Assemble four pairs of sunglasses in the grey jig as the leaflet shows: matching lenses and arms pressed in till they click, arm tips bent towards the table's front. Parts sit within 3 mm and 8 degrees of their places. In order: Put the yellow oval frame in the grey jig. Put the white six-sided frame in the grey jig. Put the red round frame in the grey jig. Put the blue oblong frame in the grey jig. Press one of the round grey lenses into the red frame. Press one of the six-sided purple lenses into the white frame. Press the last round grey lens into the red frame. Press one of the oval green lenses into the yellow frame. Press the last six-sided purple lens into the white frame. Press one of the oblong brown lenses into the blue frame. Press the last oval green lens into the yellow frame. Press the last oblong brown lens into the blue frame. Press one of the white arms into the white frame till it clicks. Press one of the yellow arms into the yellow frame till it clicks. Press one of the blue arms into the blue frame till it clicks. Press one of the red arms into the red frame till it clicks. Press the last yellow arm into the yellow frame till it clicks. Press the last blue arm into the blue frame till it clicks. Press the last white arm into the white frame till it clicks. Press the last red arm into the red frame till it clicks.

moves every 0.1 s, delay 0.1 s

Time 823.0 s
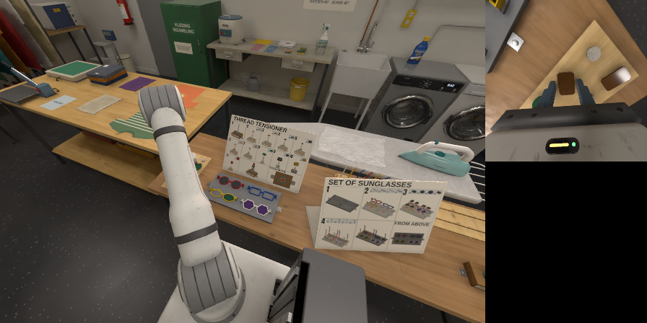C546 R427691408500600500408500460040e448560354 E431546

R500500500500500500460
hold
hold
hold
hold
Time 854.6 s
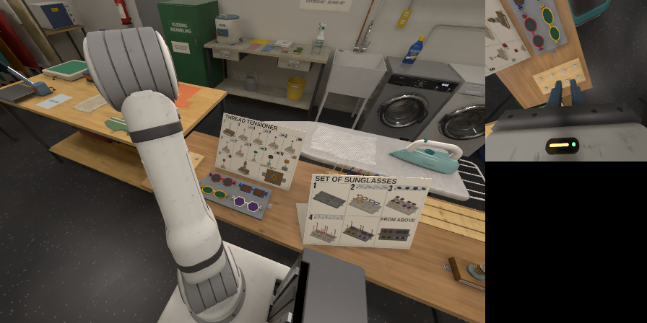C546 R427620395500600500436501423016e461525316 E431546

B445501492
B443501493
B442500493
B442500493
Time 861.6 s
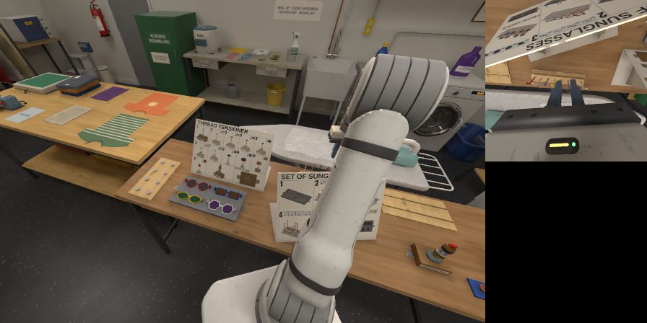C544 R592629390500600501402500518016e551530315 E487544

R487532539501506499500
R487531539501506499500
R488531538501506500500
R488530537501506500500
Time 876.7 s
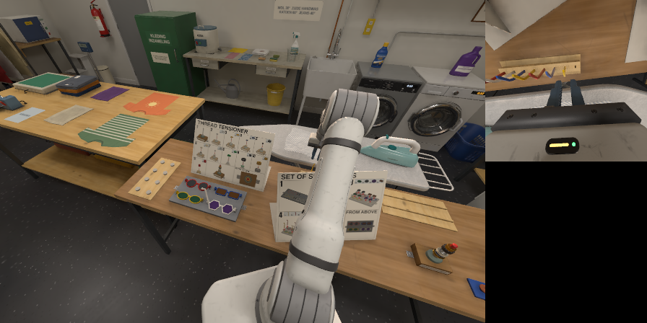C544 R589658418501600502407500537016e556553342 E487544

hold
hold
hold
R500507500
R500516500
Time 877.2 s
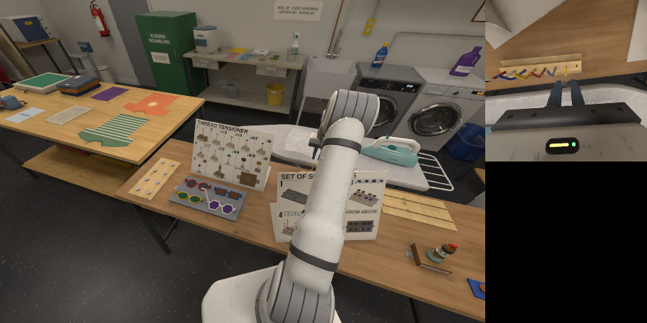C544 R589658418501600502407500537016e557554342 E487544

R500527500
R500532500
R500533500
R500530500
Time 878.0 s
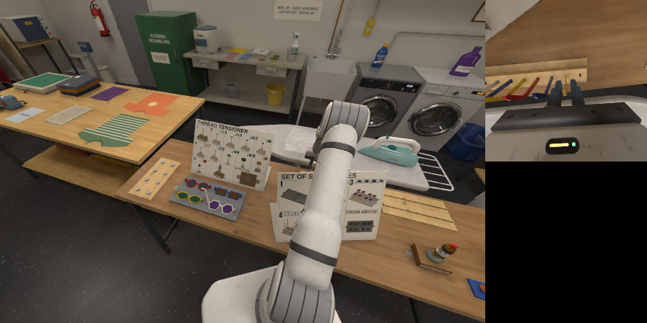C544 R589678418501600502407500536016e560564349 E487544

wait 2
R500499499500500500484
hold
R500500500
hold
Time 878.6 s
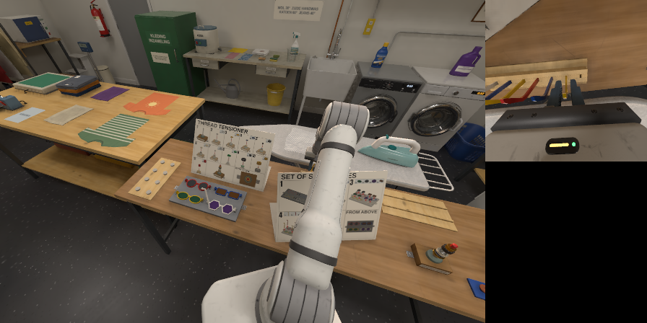C544 R589679418501600502407500537016e560564349 E487544

hold
hold
hold
hold
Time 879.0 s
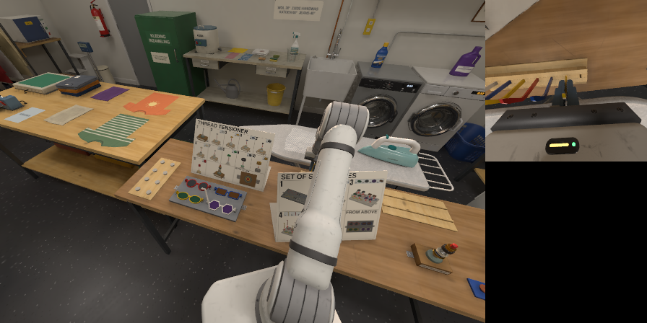C544 R589679418501600502407500537003e560564349 E487544

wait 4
R500492500
R500484500
R500478500
R497477498
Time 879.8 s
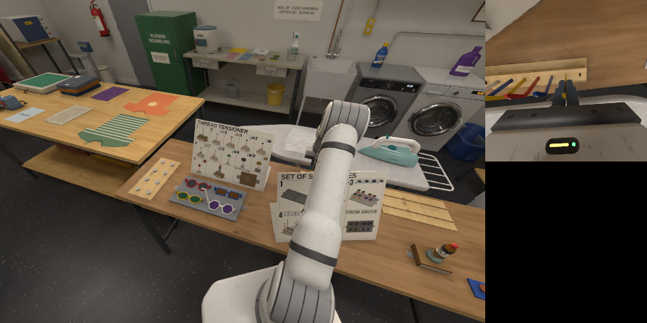C544 R589676418501600503407500537003e559562348 E487544

R483475491
R466476482
R454479477499499500500
R449483476
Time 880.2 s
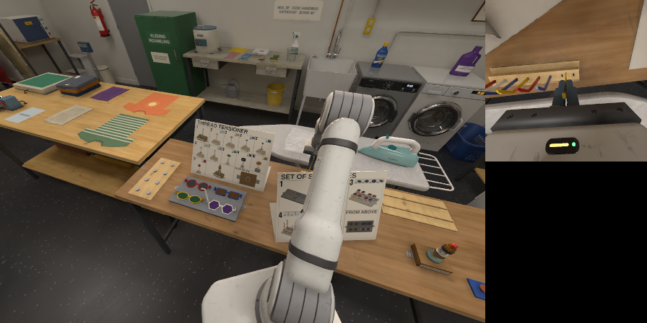C544 R582666415501600503407500537003e554553343 E487544

R448485479
R447485481
R446486484
R445488487
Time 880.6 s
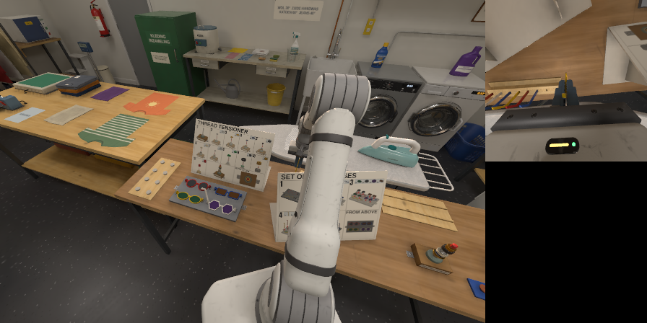C544 R561659406501600502407500536003e543542336 E487544

R444491489499499501500
R443494491
R443498492
R442501492
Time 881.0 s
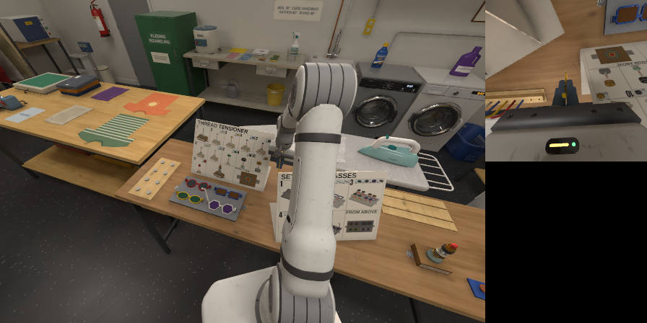C544 R538656402501600501406500535003e531536331 E487544

R442503492
R443503493
R443504493499499501500
R443505494
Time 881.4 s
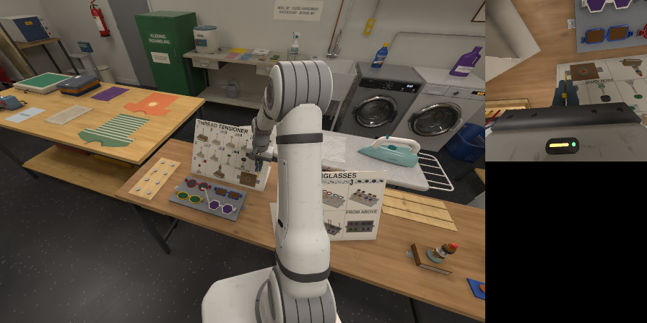C544 R514656398501600501406500535003e520535329 E487544

R443505494
R442504495
R442504496500499500500
R442505496
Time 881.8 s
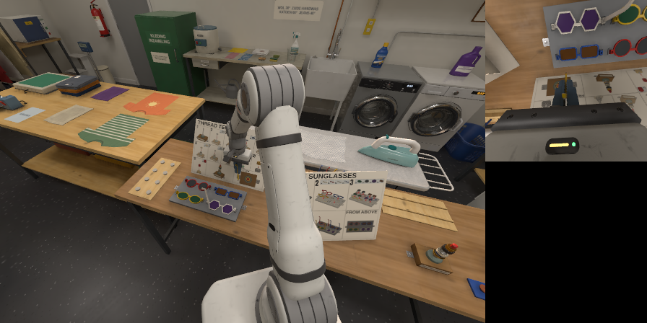C544 R490658396500600501406500534003e509537330 E487544

R443505497
R443504497
R443504497
R442505498500499501500
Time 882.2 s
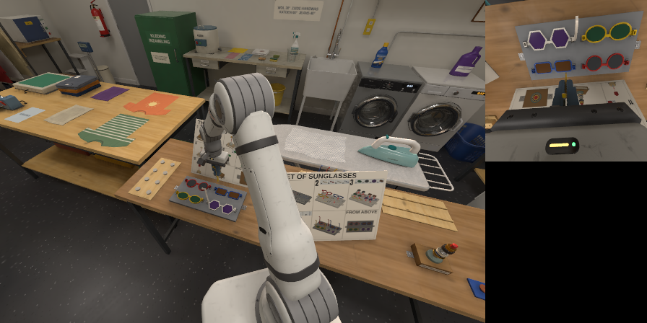C544 R465660395501600500406501533003e496542331 E487544

R442505498
R442505498
R443505497
R444505498499500501500
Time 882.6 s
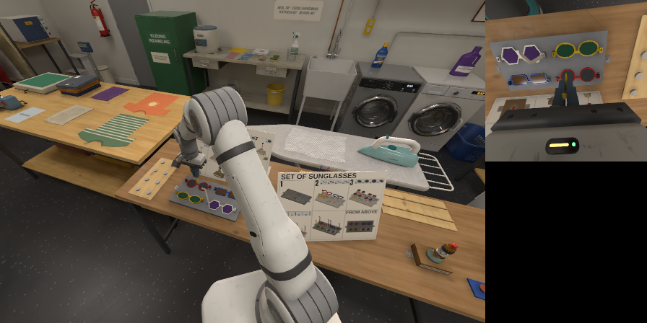C544 R441662394501600500405500533003e484549332 E487544

R449505498
R456506498500499501500
R471509498
R486512499
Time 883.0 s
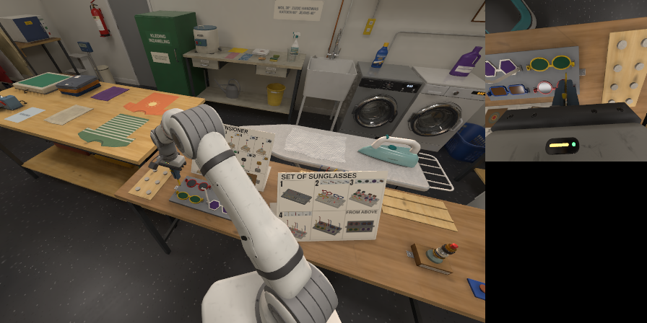C544 R420665393500600500405500532003e472559332 E487544

R496509500
hold
hold
hold
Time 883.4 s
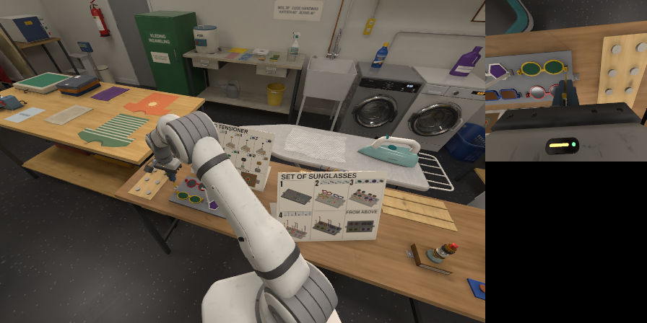C544 R416668393500600500405500532003e470563333 E487544

R500505500
R499511499499501500500
R499513498
R500512499
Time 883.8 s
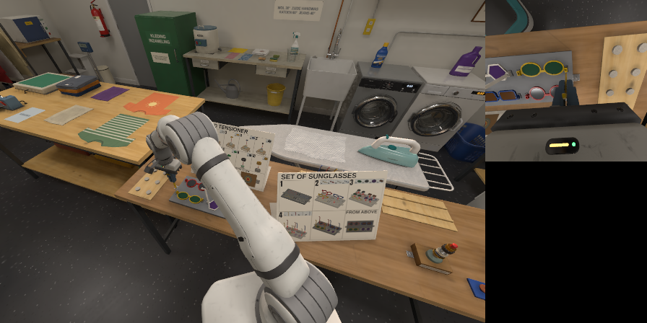C544 R416670393500600499405500532003e469564334 E487544

R500509499500500500500
R500508499
R500507500
R501507500
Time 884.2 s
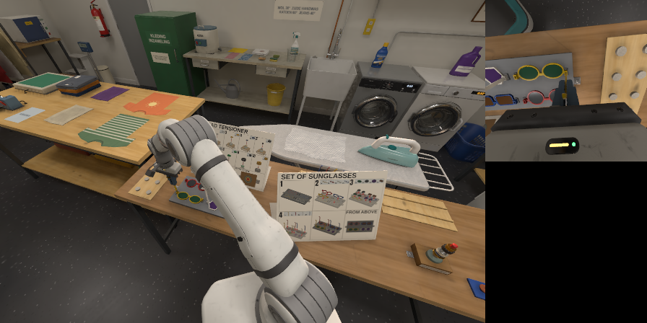C544 R416674393500600499405500533003e468566335 E487544

R501506500
hold
hold
R501504500
R502502500
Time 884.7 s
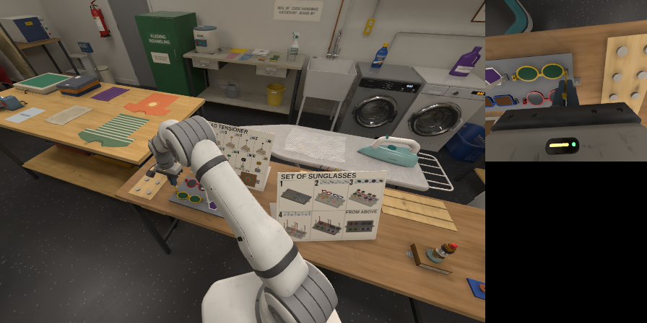C544 R416675393499600499405500533003e468566335 E487544

R501501501
R500501502
R498501500
R498501498
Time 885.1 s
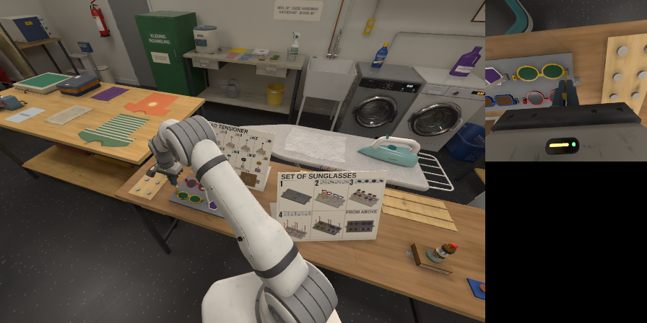C544 R416675393500600498406500533003e468566335 E487544

R499502498
R501503500
R501505501
R501506501
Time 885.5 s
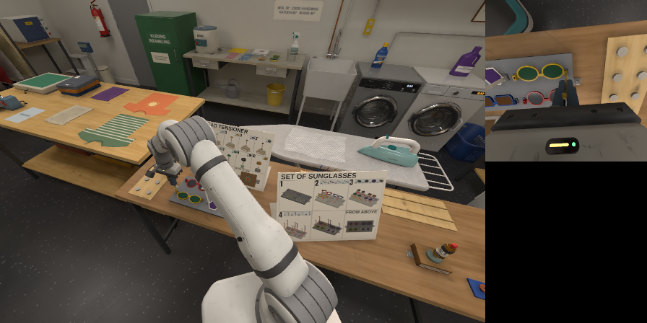C544 R416675393500600499405500533003e468566335 E487544

hold
hold
R499504501
R498502501
R499501499
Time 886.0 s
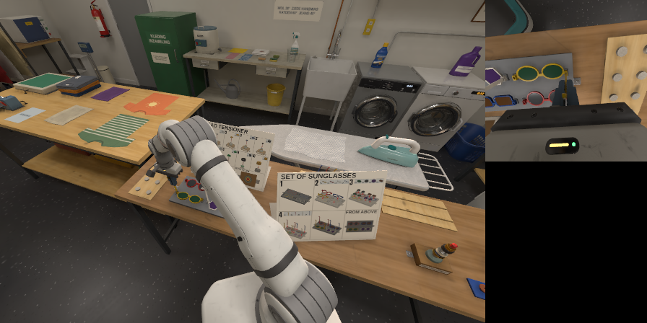C544 R416675393499600499406500533003e468567335 E487544

R501501498
R502501500
R503502502
R501501502
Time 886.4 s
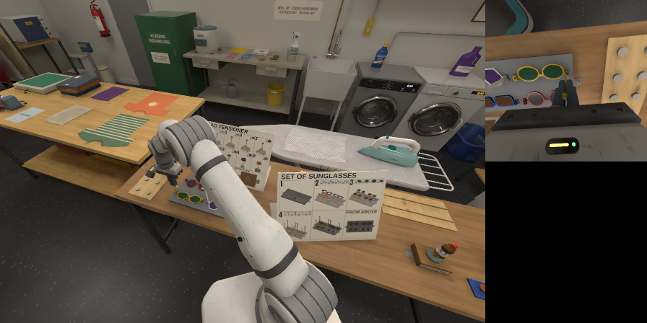C544 R416675392500600499405500533003e468566335 E487544

R499502500
hold
R499503500
hold
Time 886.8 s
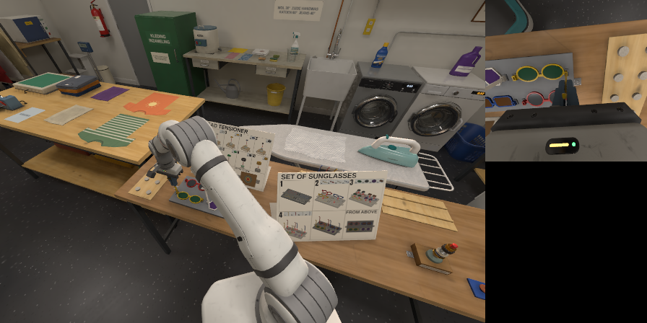C544 R416676393500600499406500533003e468567335 E487544

hold
R500504500
R500507500
R500509500
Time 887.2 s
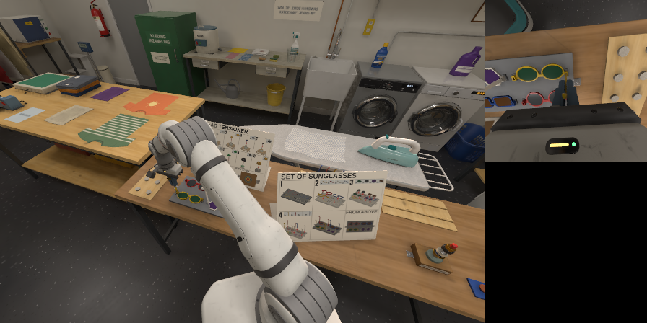C544 R416676393500600499405500533003e468567335 E487544

R500510500
hold
hold
R500505500
R500502500
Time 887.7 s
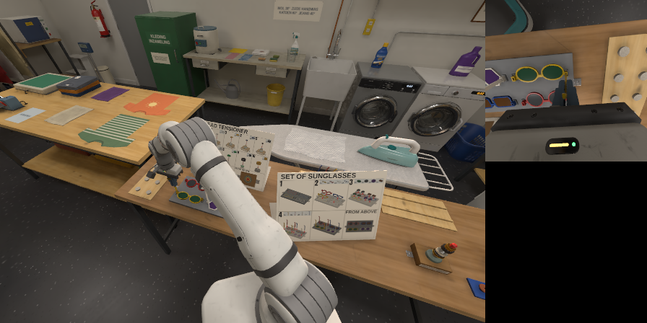C544 R415676393500600499405500533003e467568336 E487544

R500499500
R500497500
R500496500
hold
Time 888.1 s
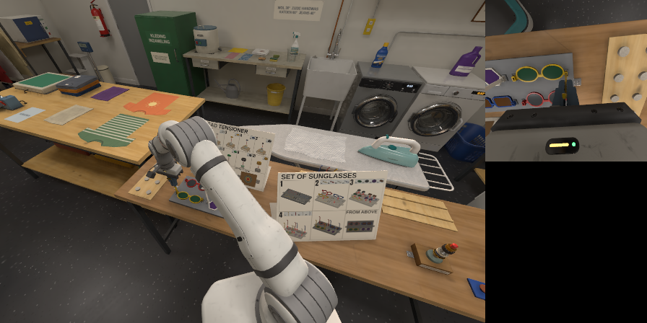C544 R416676393500600499405500533003e468567335 E487544

hold
hold
R500502500
R500503500
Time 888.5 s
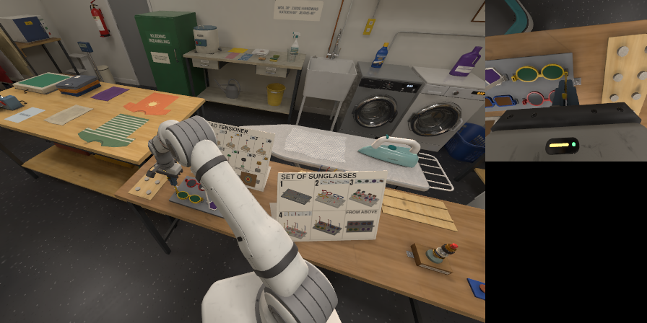C544 R416675393500600499405500533003e468566335 E487544

hold
hold
R500500500
hold
R500500500500500500513
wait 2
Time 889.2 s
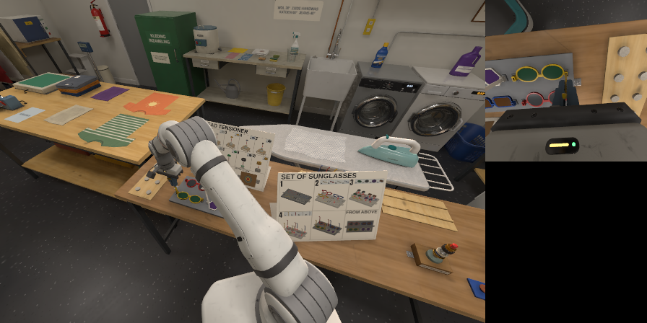C544 R416676393500600499405500533003e468567335 E487544

hold
R500498500
R500488500
R500477500
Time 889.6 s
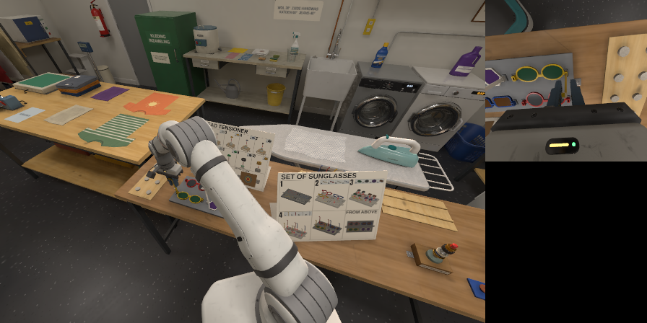C544 R416676393500600499405500533016e468567335 E487544

R500469499
R500466499
R500466500
R504467501
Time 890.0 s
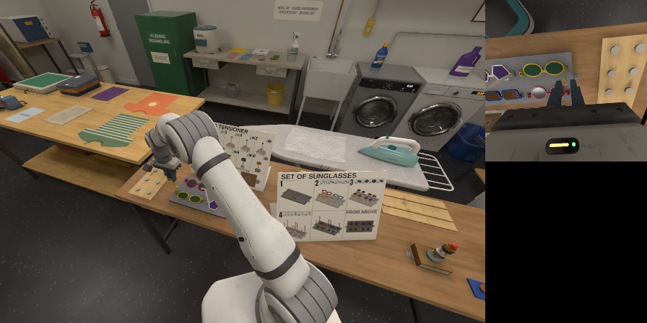C544 R416665392500600499406500533016e470561333 E487544

R521474503
R541482505
R554490507
R558495507
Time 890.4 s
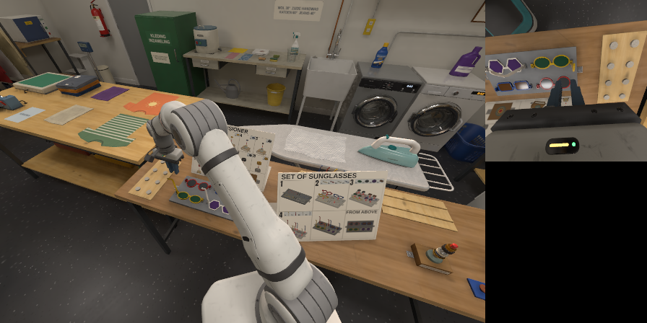C544 R424654394500600499406500533016e477553330 E487544

R558498507500501499500
R558498507501501499500
R558497508
R558497507
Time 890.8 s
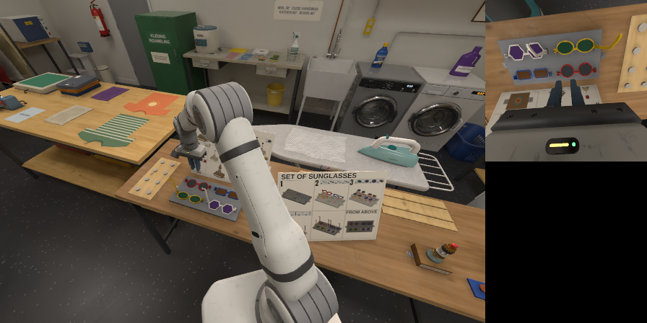C544 R448653397500600499406500534016e489544330 E487544

R558498507
R558498507
R558497508
R558497508500501500500
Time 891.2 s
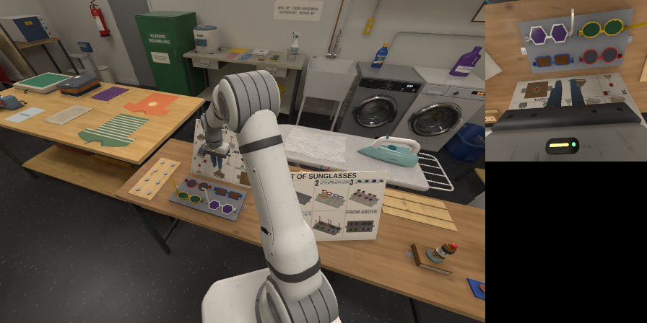C544 R472652400500600500406500534016e501539330 E487544

R558498507
R558498507501501499500
R558498507
R558497508
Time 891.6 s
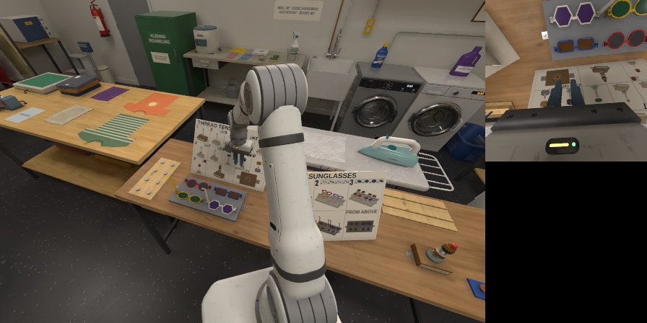C544 R497651403500600500406500535016e513537330 E487544

R558498508
R558498508
R558498507
R558498507
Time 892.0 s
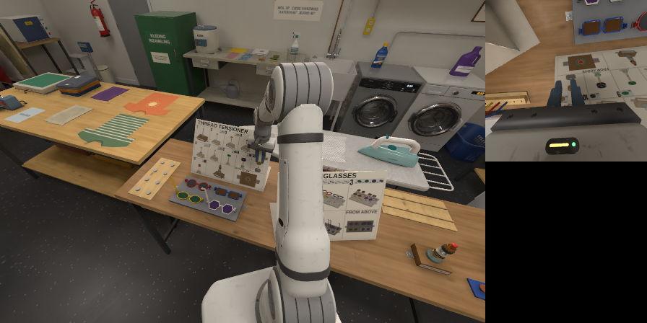C544 R521650406500600500406500535016e524536331 E487544

R558499508501501499500
R558501508
R558504508
R558506507
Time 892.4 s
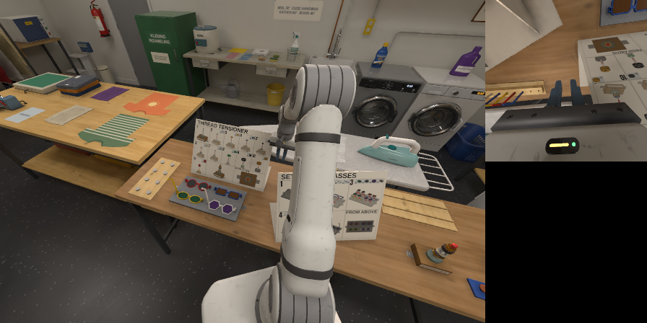C544 R545650409500600501406500535016e535538333 E487544

R557507507
R557509507501501500500
R557510507
R556510508
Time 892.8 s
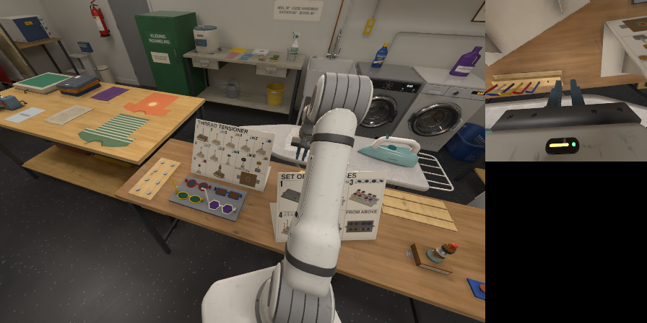C544 R569653412500600501407500536016e546543336 E487544

R551510507
R544509505
R534506504
R524504503501500499500
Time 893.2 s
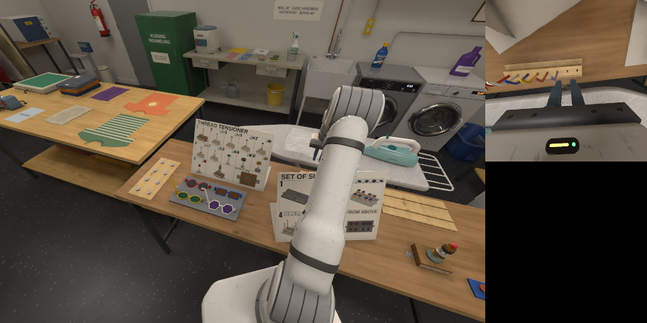C544 R590657414500600502407499536016e558552340 E487544

R512502502
hold
hold
hold
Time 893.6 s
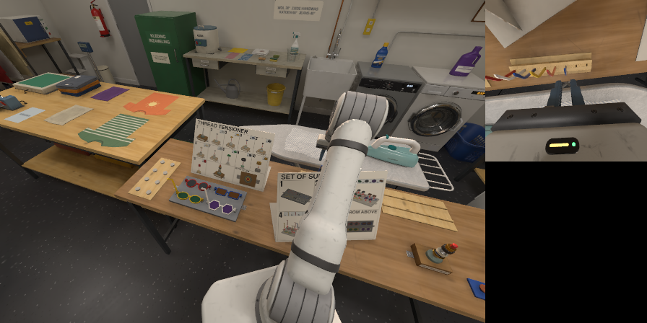C544 R597658415501600502407500536016e561554341 E487544

R500507499
R500516499
R500527500
R500532500
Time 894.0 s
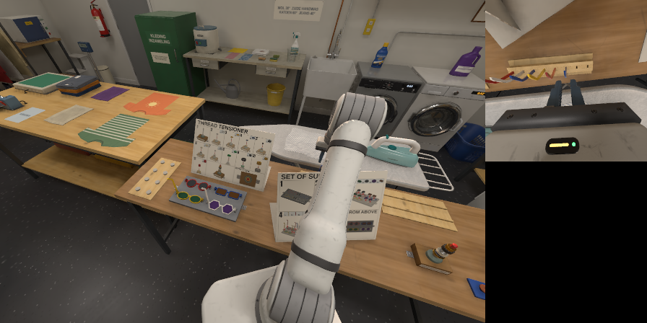C544 R597662415501600502407500536016e561555342 E487544

R500533500
R500530499
R500524500
R500517500
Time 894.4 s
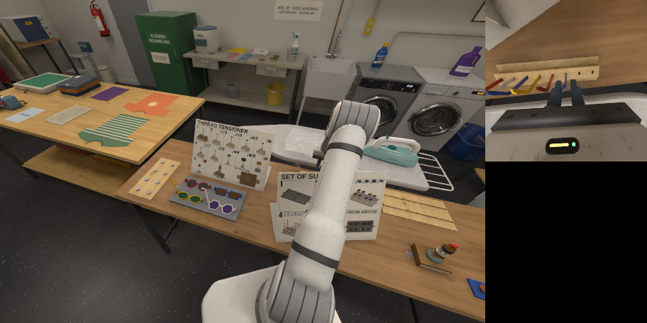C544 R597675415501600502407500536016e563562346 E487544

R500508500
hold
hold
R500500500500500500484
R500500500
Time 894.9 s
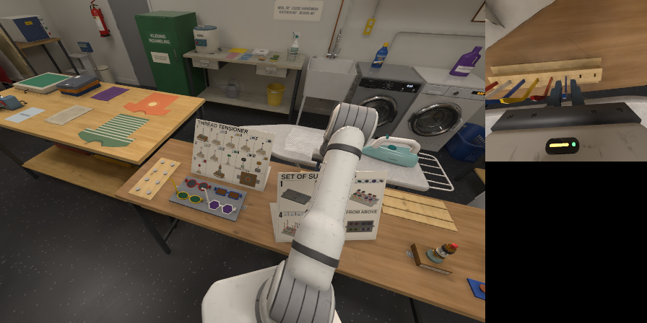C544 R597679415501600502407500536016e564564347 E487544

hold
hold
hold
hold
R500492500
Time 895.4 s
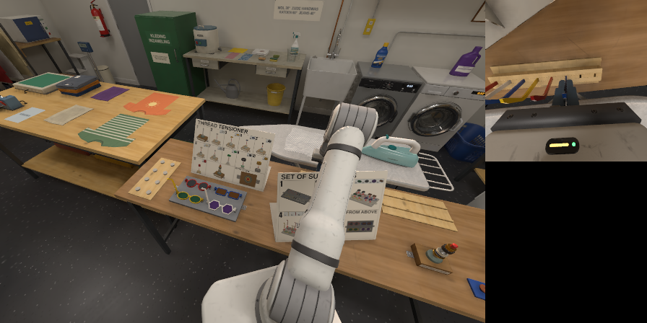C544 R597679415501600502407500536003e564564347 E487544

R500484500
R500478499
R497477498
R482475494
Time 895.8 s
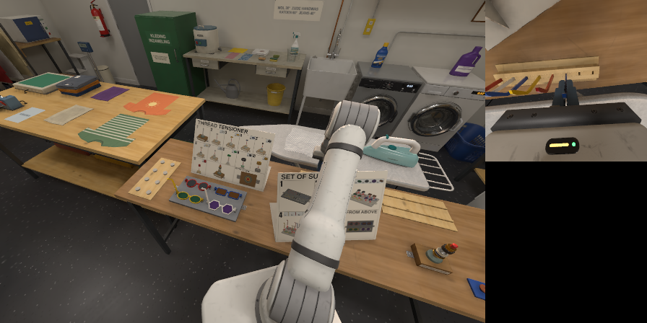C544 R597673415501600502407500536003e563561346 E487544

R465476488
R452478484499500500500
R449482483
R448485483499499501500
